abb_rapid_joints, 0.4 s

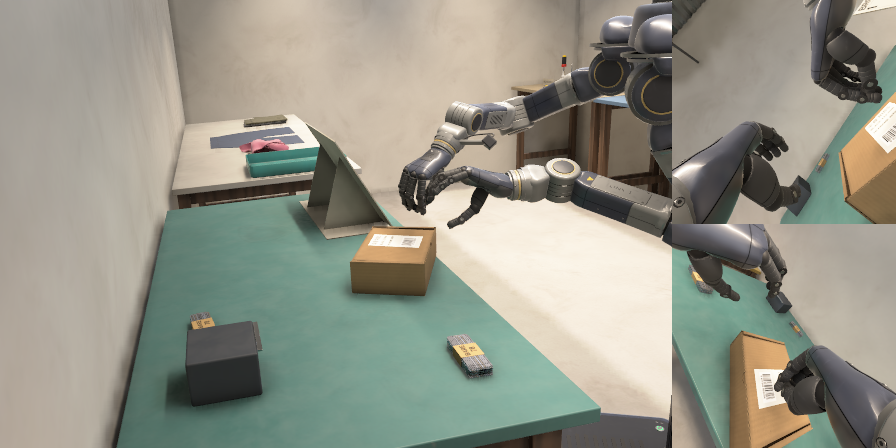R joints 30 67 -86 96 54 -50 12, 510 30 140, 17 10 -98, 56 81 18, 0, tips 14 56 116, 22 50 123, 4 50 122, -13 59 122, -27 59 109. L joints -7 -20 -18 125 -75 -41 44, 451 185 184, 70 40 -59, -67 8 -74, 50, tips 15 -14 124, 21 -79 125, 4 -79 125, -12 -80 122, -27 -82 110. Torso joints 563. Base. Camera 333 1348 533, 27 -92 -30, -96 -26 -7
T_ROB_R: MoveAbsJ [30.4,67.1,-86.2,96.5,54.0,-50.1,11.6], vmax, fine, tool0;
T_ROB_R: g_MoveTo 0.0;
T_ROB_R: Set_thumb [14.1,55.8,116.3];
T_ROB_R: Set_index [21.7,49.7,123.0];
T_ROB_R: Set_middle [3.6,50.3,122.1];
T_ROB_R: Set_ring [-12.7,58.6,121.8];
T_ROB_R: Set_little [-27.5,59.4,109.4];
T_ROB_L: MoveAbsJ [-6.7,-20.0,-18.3,124.9,-75.0,-41.2,44.4], vmax, fine, tool0;
T_ROB_L: g_MoveTo 49.9;
T_ROB_L: Set_thumb [14.5,-14.1,124.2];
T_ROB_L: Set_index [21.0,-79.2,125.4];
T_ROB_L: Set_middle [3.6,-78.8,125.0];
T_ROB_L: Set_ring [-12.2,-79.8,121.7];
T_ROB_L: Set_little [-27.1,-82.1,109.6];
Set_torso [563.2];
Set_base [0.0,0.0,0.0];

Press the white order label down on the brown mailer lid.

T_ROB_R: MoveAbsJ [46.8,69.3,-90.5,119.0,41.1,-58.8,16.8], vmax, fine, tool0;
T_ROB_R: g_MoveTo 31.8;
T_ROB_R: Set_thumb [12.9,18.2,122.5];
T_ROB_R: Set_index [23.2,70.6,127.7];
T_ROB_R: Set_middle [3.2,68.7,125.5];
T_ROB_R: Set_ring [-12.7,73.8,121.8];
T_ROB_R: Set_little [-27.6,74.5,109.5];
T_ROB_L: MoveAbsJ [-6.6,-20.0,-18.3,124.6,-75.3,-41.1,44.9], vmax, fine, tool0;
T_ROB_L: g_MoveTo 49.8;
T_ROB_L: Set_thumb [14.6,-14.0,124.2];
T_ROB_L: Set_index [21.0,-78.8,125.4];
T_ROB_L: Set_middle [3.6,-78.9,125.0];
T_ROB_L: Set_ring [-12.2,-79.4,121.7];
T_ROB_L: Set_little [-27.1,-82.3,109.6];
Set_torso [564.6];
Set_base [0.0,0.1,0.0];
